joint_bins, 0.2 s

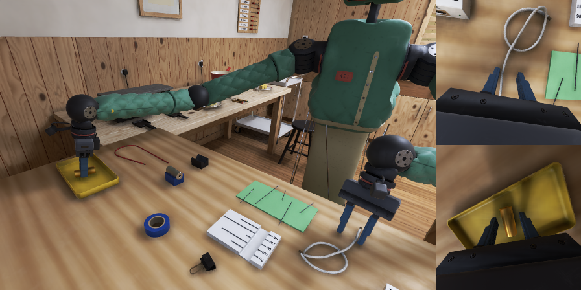R joints 58 46 -35 54 -130 89 22, 954 -719 25, 18 -9 -98, -47 -88 0, 46. L joints 55 35 -62 110 -131 89 45, 781 73 17, 35 -12 -93, -31 -95 1, 36. Torso joints 606. Camera 1294 -16 447, -78 -44 -44, -50 87 2

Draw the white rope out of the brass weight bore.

128 128 128 128 128 128 128 107 128 128 128 128 128 128 128 84 128
